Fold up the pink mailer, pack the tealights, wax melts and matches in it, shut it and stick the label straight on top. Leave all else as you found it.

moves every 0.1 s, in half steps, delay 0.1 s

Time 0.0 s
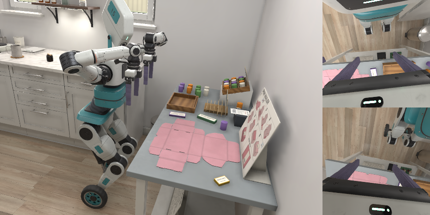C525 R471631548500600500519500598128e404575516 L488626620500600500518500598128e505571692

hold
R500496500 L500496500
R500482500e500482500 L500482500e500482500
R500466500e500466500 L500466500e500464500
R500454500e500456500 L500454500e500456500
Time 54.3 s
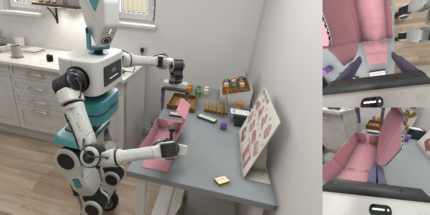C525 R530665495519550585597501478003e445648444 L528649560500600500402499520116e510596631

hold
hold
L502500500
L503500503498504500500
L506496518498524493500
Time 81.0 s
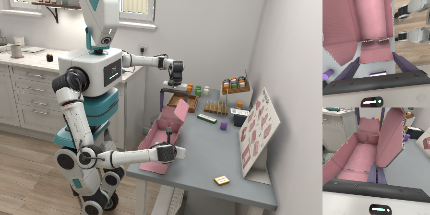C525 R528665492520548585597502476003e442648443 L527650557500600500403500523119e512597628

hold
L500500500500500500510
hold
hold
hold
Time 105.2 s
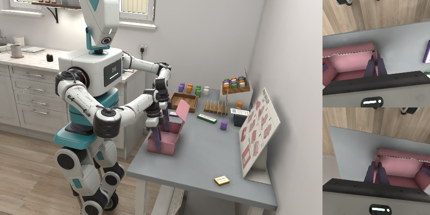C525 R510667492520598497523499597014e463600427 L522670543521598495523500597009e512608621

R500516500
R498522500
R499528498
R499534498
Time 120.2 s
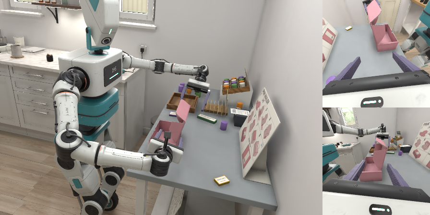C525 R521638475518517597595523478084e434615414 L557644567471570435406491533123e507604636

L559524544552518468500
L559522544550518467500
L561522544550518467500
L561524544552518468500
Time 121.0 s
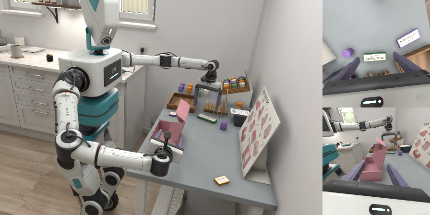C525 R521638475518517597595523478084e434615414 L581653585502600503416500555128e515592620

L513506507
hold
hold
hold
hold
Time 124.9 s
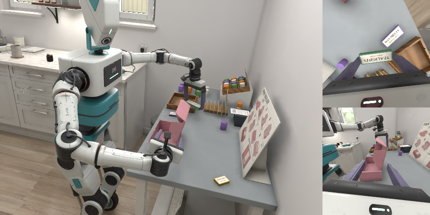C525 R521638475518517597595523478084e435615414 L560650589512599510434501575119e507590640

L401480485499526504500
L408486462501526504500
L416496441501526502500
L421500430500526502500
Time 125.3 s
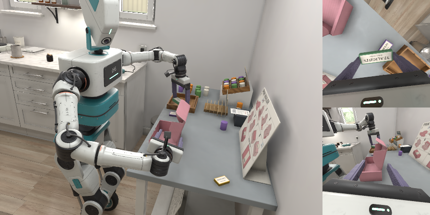C525 R521638475518517597595523478084e434615414 L537646582513599507452500588119e502589646

L424500427500526502500
L426500425500526502500
L426502425500526502500e529494450
L426502425500526502500e530490440
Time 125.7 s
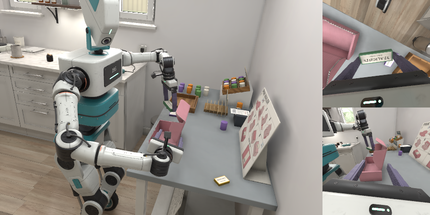C525 R521638475518517597595523478084e434615414 L521647565514599505470499596119e508589637

Re500494498 L428500426500526502500
L433502423500526502500
L445502418498528501500
L475510411498528501500
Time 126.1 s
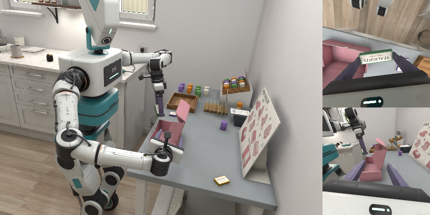C525 R521638475518517597595523478084e435614414 L506647548514599502490499600119e515588620

L508514405500528500500
L529516404500528500500
L536518406498526500500
L538532415498522500500
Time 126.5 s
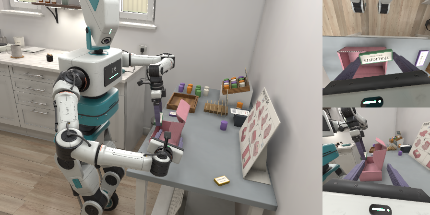C525 R521638475518517597595523478084e435614414 L511651527513599500511499599119e517589601

L533548426498520500500
L522572456
L510588486497504497500
L504576501
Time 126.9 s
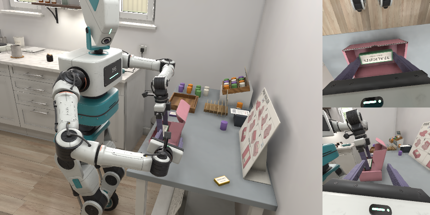C525 R521638475518517597595523478084e435614414 L515663517513599499520499598119e516594593

L501550504498500500510
L501524502
L500508500
hold
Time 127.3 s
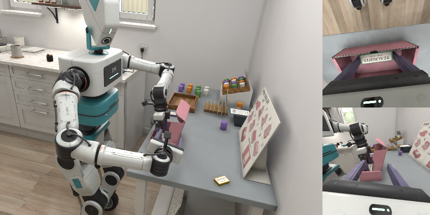C525 R521638475518517597595523478084e435614414 L515672517514599497521500598128e516600594

hold
hold
L500456500
L500414502
L493400502
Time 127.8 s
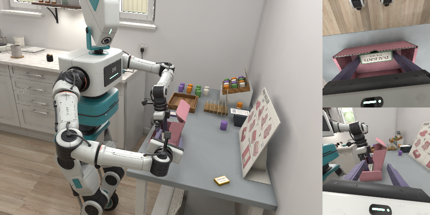C525 R521638475518517597595523478084e435614414 L515666517514599497521500598128e517595594

L483408508502498500500
L473426532502486499500
L470446560503472495500
L481466582506458491500e500464541
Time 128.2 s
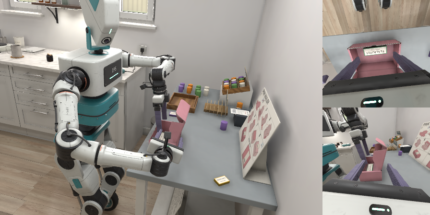C525 R521638475518517597595523478084e435614414 L512649520515599498516499599128e517588595

L492482595508448492500e497454553
L499488601508446492500e491448558
L501488601508446492500e488450557
L510494599509444490500e484452554
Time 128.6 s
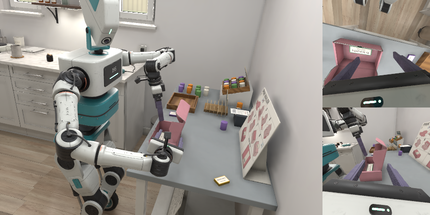C525 R521638475518517597595523478084e435615414 L509643540520598509481495598128e516578607

L518500598509442490500e483462558
L533510591509442490500e487486552
L547520584509444490500e490506547
L557528576507444489500e492514539
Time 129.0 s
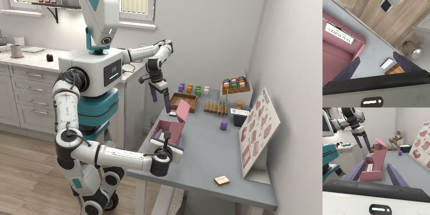C525 R521638475518517597595523478084e435615414 L514644563521595525437493577128e512572621

L562532572507446489500
L564532572509446490500
L564532572509446490500
L565532570507448489500
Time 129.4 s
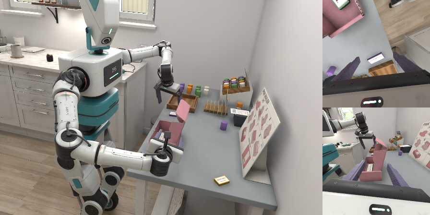C525 R521638475518517597595523478084e435614414 L526650578515592537413495548128e511575627

L560528565507452489500
L535518540504470493500
L514506512
hold
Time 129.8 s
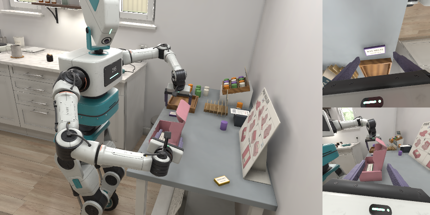C525 R521638475518517597595523478084e435614414 L538655591507589544401499516128e510579631

L499500498500502498500
hold
L500500500
hold
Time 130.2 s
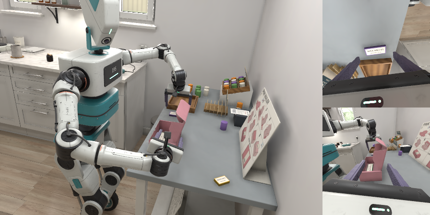C525 R521638475518517597595523478084e435614414 L538656591508589545401501516128e510579631

hold
L504526516
L507554531
L507566537
L508562533
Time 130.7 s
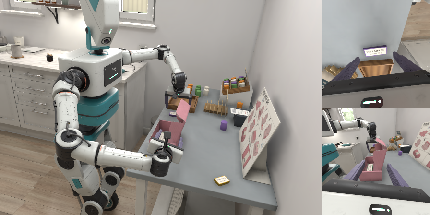C525 R521638475518517597595523478084e435614414 L539661594508589545401500516128e510582633

L506546524
L503528513
L500512506
hold
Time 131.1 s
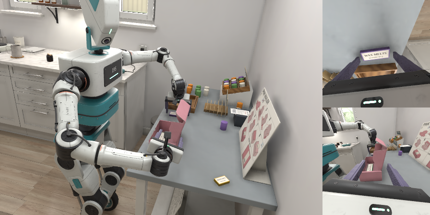C525 R521638475518517597595523478084e435614414 L540672600508589545401500517128e509587636

L500500500
L500500498500498500460
L500500500500498500460
L500500500500500500460
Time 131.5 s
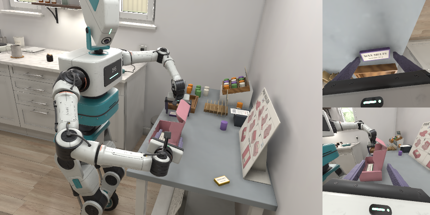C525 R521638475518517597595523478084e435614414 L540672600508589545401500516128e509587636

hold
hold
L500500500500500500460
L500500500500500500490
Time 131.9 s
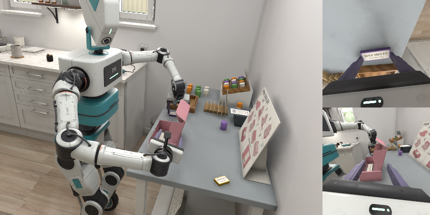C525 R521638475518517597595523478084e435614414 L540672600508589545401500516104e509587636

L500500500500500500490
L500500500500500500490
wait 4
L496456491500502500500e498472500
L491414479500504500500
L473410462500516500500
L453430449502528500500
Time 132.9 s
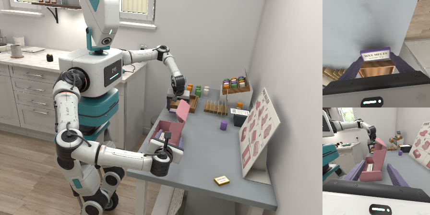C525 R521638475518517597595523478084e435615414 L539663598509589544402501518104e508582636

L441450440502538500500
L432462433501544502500e508460467
L433470429500548502500e508450452
L437476422500550502500e510458443
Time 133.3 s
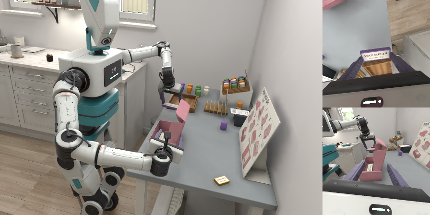C525 R521638475518517597595523478084e435615414 L527651585521589541410501544104e509574631

L452484411500550502500
L467492401500548502500
L477498397500548502500
L481500396500548500500
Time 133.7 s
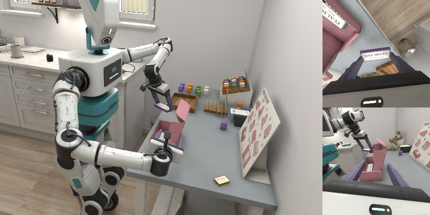C525 R521638475518517597595523478084e435614414 L516647566534589530433500574104e512568615

L481500396500548500500
L482500394498550500500
L487502396498550501500
L499504399498552501500e494500449
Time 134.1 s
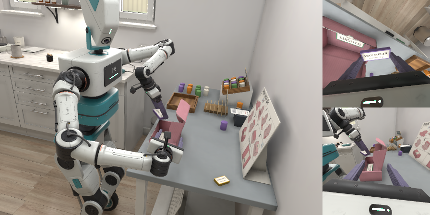C525 R521638475518517597595523478084e435614414 L512647543543589516465500594104e514568598

L526512407498552500500
L552520418498552500500
L568534435498546500500
L569550449498536500500
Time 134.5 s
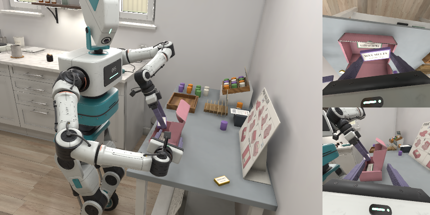C525 R521638475518517597595523478084e435614414 L517649522545589499503500600104e514570590

L551574470498520500500
L532590488
L517576498
L505552503500500500510
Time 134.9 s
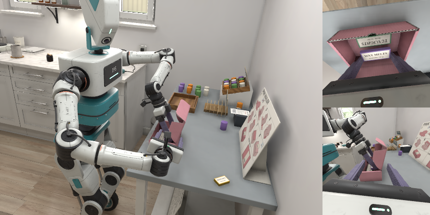C525 R521638475518517597595523478084e435614414 L528667514544589491520500598104e516582589

L501526504500500500509
L501508502
hold
hold
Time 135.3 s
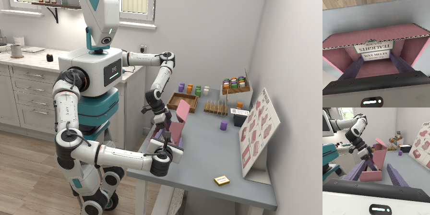C525 R521638475518517597595523478084e435614414 L529671514544589490521500598112e516584589

hold
hold
hold
R532512481486514507489 L496456501
R564524461472528513500 L487410503
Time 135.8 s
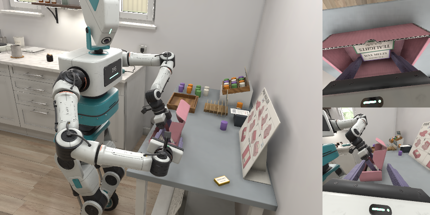C525 R522639475520518596594523476084e435614414 L528671515544589490520500598113e516584589

R574528453465532514500 L474396506
R573530450465532514500 L463406509500498502460
R574528451465534514500 L453414515495490513460
R574528453465534514500 L445420521489480526460
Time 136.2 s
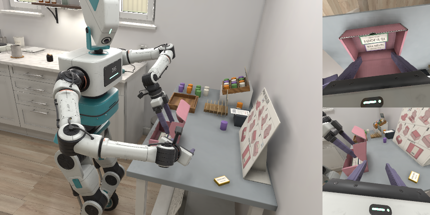C525 R540646463539547579581523446073e439607414 L520646516541591489518503598107e514570594

R573528455465534516500 L448426524482470537460
R574528453465534516500 L457434522480464545460
R576528453465534514500 L464440522480464546470
R574528453465534514500 L469444523477464548500
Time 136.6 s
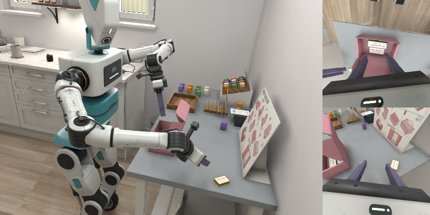C525 R554651454548567556565516425073e445603415 L511633521520597484494517598056e514568603

R574528453463534515500 L482452530478464546500
R569526456465532514500e569466546 L497464536478464546500
R544516474480520507500e542478531 L516476543480464546500
Re514490510 L528486551480464546500
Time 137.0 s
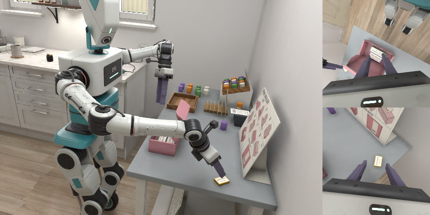C525 R570656445550582526545501410073e459596424 L509623528492595469460526588043e512572620

R499504498 L538494553478464546500
R498498500498500500500 L545498557478464544500e467546580
R500500500 L549500558478464544500e463536571
L553500553478464544500
